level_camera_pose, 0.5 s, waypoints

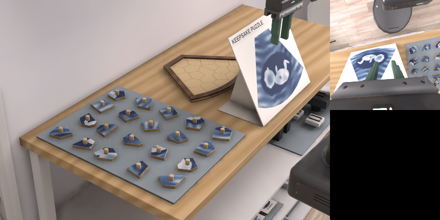R 315 625 1360, 1 100 1, -69 1 -73, 37. Base. Camera 874, 0 53 85, 100 -1 0
R579656590501600501431501427037 B500500500

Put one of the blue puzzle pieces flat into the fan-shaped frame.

R545669568500600500428500430037
